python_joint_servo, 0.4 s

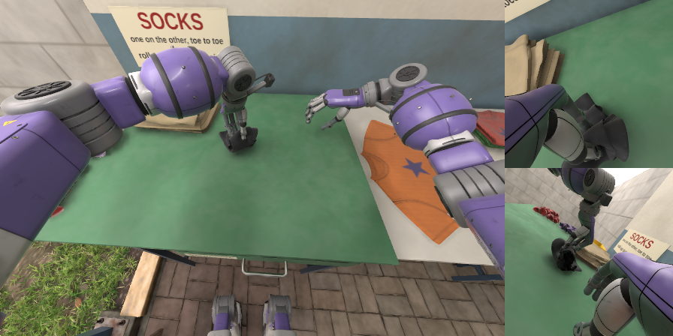R joints 80 38 -32 60 104 -80 -74, 601 -212 912, 9 36 -93, 23 90 37, 41, tips 15 19 124, 21 75 125, 4 75 125, -13 76 122. L joints 107 19 -85 78 62 -87 86, 579 36 882, -30 -16 -94, -84 -42 33, 7, tips 15 -30 126, 19 -52 126, 5 -52 127, -13 -48 122. Torso joints 408. Base. Head 0 55. Camera 166 0 1277, 57 0 -82, 0 -100 0
right.servo_j([1.388, 0.660, -0.555, 1.041, 1.818, -1.399, -1.286])
right.gripper.move(0.041)
right.move_thumb(0.015, 0.019, 0.124)
right.move_index(0.021, 0.075, 0.125)
right.move_middle(0.004, 0.075, 0.125)
right.move_ring(-0.013, 0.076, 0.122)
left.servo_j([1.859, 0.334, -1.484, 1.368, 1.078, -1.524, 1.507])
left.gripper.move(0.007)
left.move_thumb(0.015, -0.030, 0.126)
left.move_index(0.019, -0.052, 0.126)
left.move_middle(0.005, -0.052, 0.127)
left.move_ring(-0.013, -0.048, 0.122)
torso.move(0.408)
base.move(0.000, 0.000, 0.000)
head.move(-0.001, 0.961)

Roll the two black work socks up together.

right.servo_j([1.387, 0.659, -0.555, 1.039, 1.818, -1.399, -1.287])
left.servo_j([1.847, 0.266, -1.413, 1.063, 1.261, -1.527, 1.269])
left.gripper.move(0.000)
left.move_thumb(0.017, -0.061, 0.114)
left.move_index(0.019, -0.034, 0.118)
left.move_middle(0.005, -0.042, 0.122)
left.move_ring(-0.013, -0.048, 0.121)
